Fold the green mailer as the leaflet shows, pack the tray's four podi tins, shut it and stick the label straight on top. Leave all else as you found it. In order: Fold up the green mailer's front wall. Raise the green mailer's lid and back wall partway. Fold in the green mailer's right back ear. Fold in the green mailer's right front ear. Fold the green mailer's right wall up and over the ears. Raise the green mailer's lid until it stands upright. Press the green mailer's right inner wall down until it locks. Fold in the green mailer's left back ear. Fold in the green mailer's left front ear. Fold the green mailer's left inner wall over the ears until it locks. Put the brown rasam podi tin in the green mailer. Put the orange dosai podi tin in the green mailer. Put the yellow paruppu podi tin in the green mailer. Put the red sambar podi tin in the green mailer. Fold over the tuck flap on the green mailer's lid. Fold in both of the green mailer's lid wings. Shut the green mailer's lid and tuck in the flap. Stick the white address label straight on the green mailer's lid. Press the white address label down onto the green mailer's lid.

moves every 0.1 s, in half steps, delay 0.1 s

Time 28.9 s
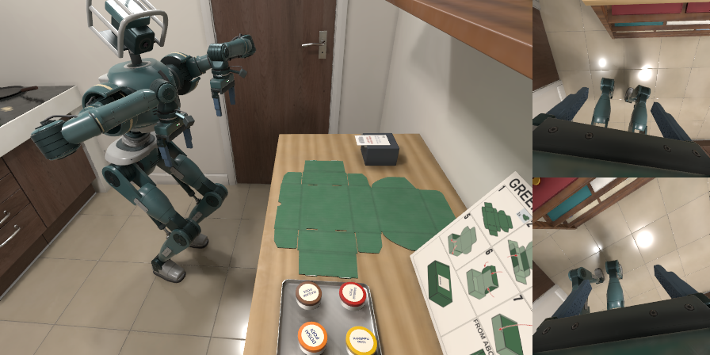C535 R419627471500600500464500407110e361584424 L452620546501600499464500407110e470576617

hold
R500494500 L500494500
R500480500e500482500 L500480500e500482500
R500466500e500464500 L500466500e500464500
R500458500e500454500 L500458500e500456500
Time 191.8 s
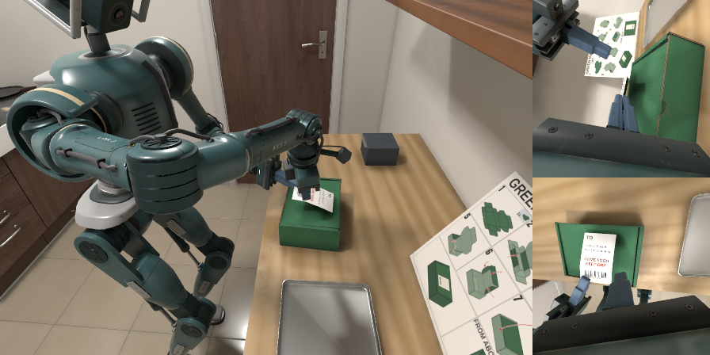C535 R517621403507597524504524403000e463554333 L513630424578516440488599510000e435630522

R564538556516532509500e537534562 L501532502
R557536553516530509500e527536559 L501530502
R535524534511520505500e518526538 L500520500
R513508513e506506513
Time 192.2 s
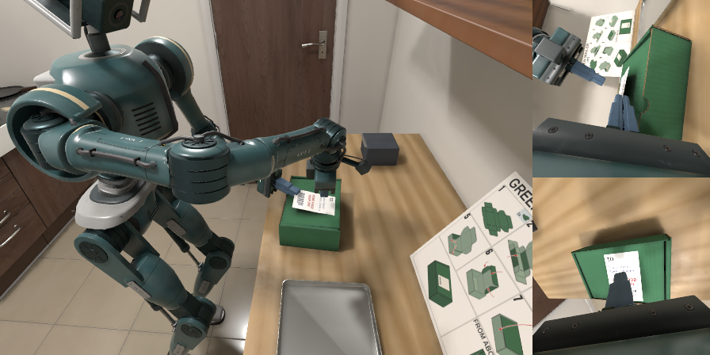C535 R530628414506594533482533408000e470561346 L513636424578516440488599510000e431631521

Re501500502 L500498500
hold
hold
R498530501 L496502501
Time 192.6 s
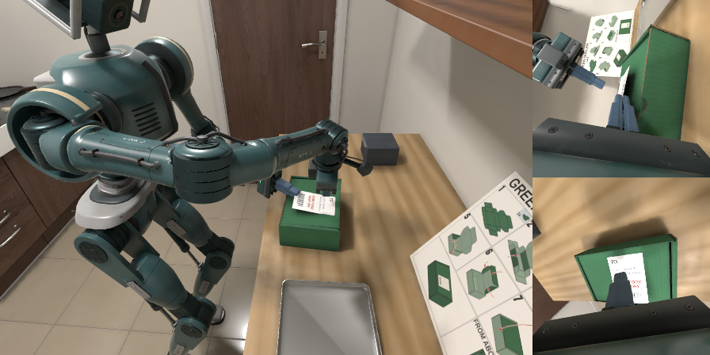C535 R531628415507594533480534408000e471563348 L513636424578516440488599510000e430632521

R498554504 L494500502
R498556504 L496500501
R499538503 L498500501
R500524500
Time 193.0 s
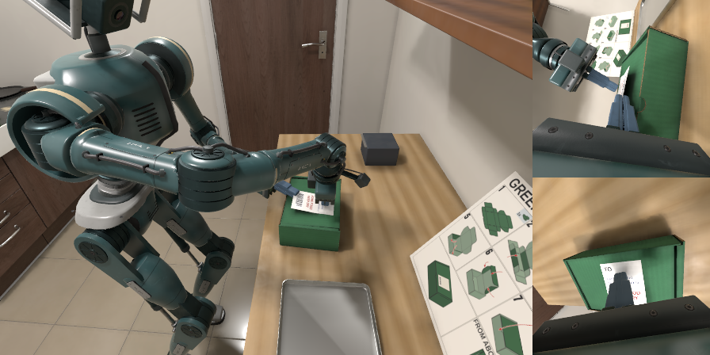C535 R530637415507594534480534408000e471567349 L512636424578516440488599510000e430632521

R502516499
hold
hold
R501512497
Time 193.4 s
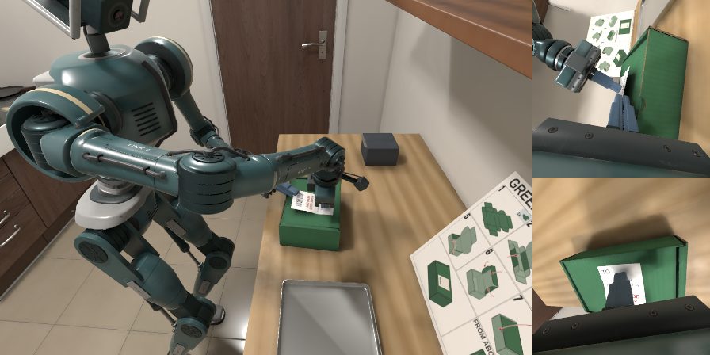C535 R530639415507594534481534408000e471569349 L512636424578516440488599510000e430632521

hold
hold
L500496500500502500513
L500492500
hold
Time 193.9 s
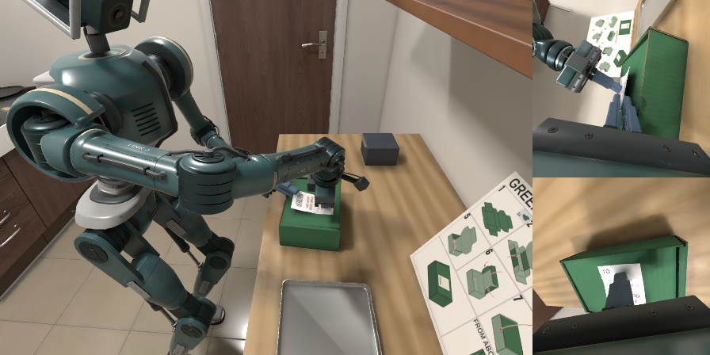C535 R530639415507594534481535408000e471569349 L512636424578516439488599510010e430632521

hold
hold
L499500503
L491498508
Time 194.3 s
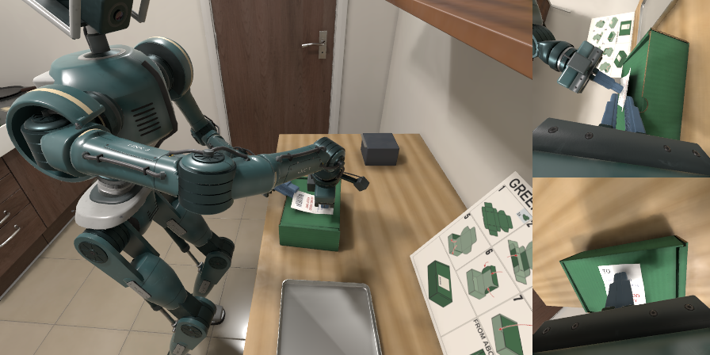C535 R530639415507594534481535408000e471569349 L512635424578516439488599510013e431631522

L481496518500498500503
L479492536
R501510497 L481484554500500500504
R501502497 L487478567
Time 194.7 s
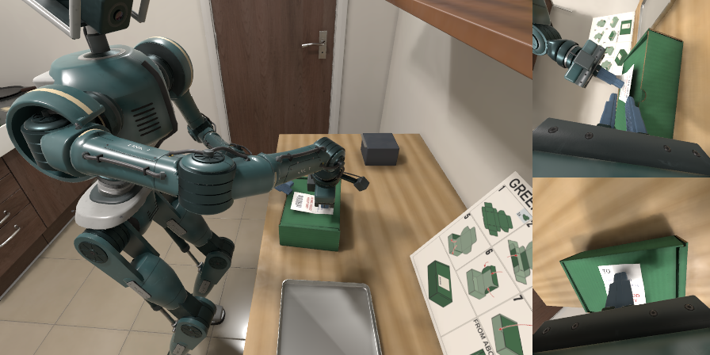C535 R530639415507594534481535408000e471569349 L508634430578516440488599510020e427630525

R497490499e502488499 L491476573500500500505
R482484502e497478488 L497474582
R464482507 L501472591500500500508
R455496511 L511472599
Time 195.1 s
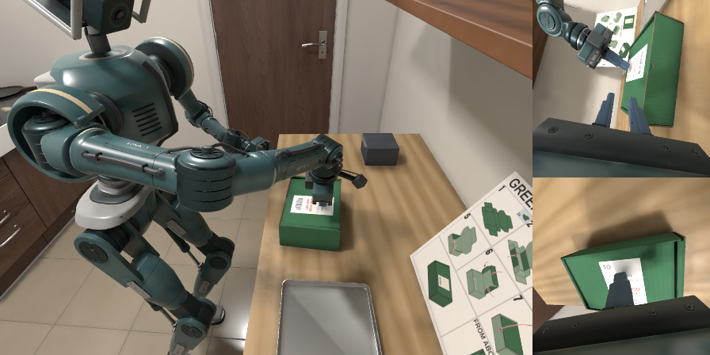C535 R528637416507594533480534408000e471567348 L506628446578516439488599510029e423621540

R458510509 L519472603500500500507
R473520506 L524472607
R489520502 L523474598
R498512501 L514484560
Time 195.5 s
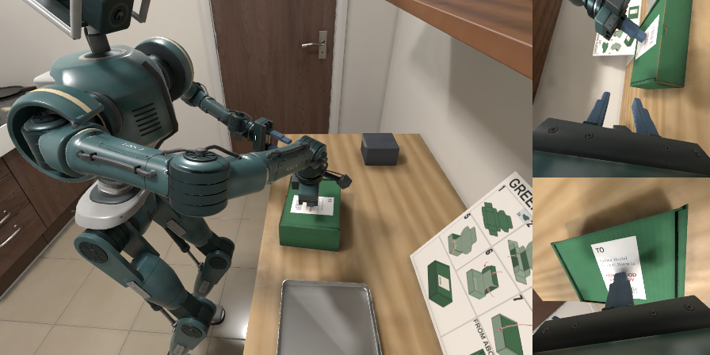C535 R521639417507594533480534408000e469566344 L510622468577516439487599510040e417604555

R500504500 L506494523
R500498500
R498488501
R482482505
